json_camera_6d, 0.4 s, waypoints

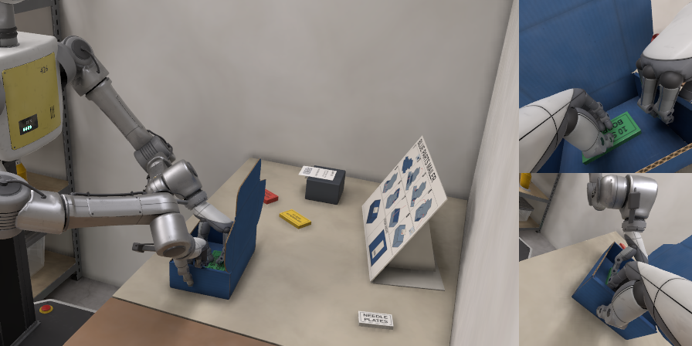R -167 258 1488, 6 87 49, 24 -49 84, 4, tips 17 40 133, 24 60 134, 7 60 134, -11 47 60. L -116 224 1589, -6 98 20, -97 -10 22, 10, tips 17 -40 132, 24 -63 134, 7 -68 133, -11 -69 129. Base. Camera 1696, 5 -90 -43
{"right": {"position": [-0.167, 0.258, 1.488], "rotation": [-0.969, -0.064, 0.237, 0.237, -0.494, 0.837], "gripper": 0.004, "thumb": [0.017, 0.040, 0.133], "index": [0.024, 0.060, 0.134], "middle": [0.007, 0.060, 0.134], "ring": [-0.011, 0.047, 0.060]}, "left": {"position": [-0.116, 0.224, 1.589], "rotation": [-0.240, 0.181, -0.954, -0.969, -0.102, 0.225], "gripper": 0.010, "thumb": [0.017, -0.040, 0.132], "index": [0.024, -0.063, 0.134], "middle": [0.007, -0.068, 0.133], "ring": [-0.011, -0.069, 0.129]}, "base": [0.000, 0.000, 0.000]}

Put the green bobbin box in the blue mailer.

{"right": {"position": [-0.166, 0.259, 1.489], "rotation": [-0.969, -0.065, 0.237, 0.237, -0.495, 0.836], "gripper": 0.000, "thumb": [0.027, 0.064, 0.123], "index": [0.023, 0.047, 0.129], "middle": [0.005, 0.048, 0.127], "ring": [-0.011, 0.047, 0.060]}, "left": {"position": [-0.116, 0.225, 1.589], "rotation": [-0.240, 0.182, -0.954, -0.969, -0.103, 0.224], "gripper": 0.002, "thumb": [0.016, -0.044, 0.131], "index": [0.024, -0.060, 0.133], "middle": [0.006, -0.064, 0.134], "ring": [-0.011, -0.071, 0.131]}, "base": [0.000, 0.000, 0.000]}
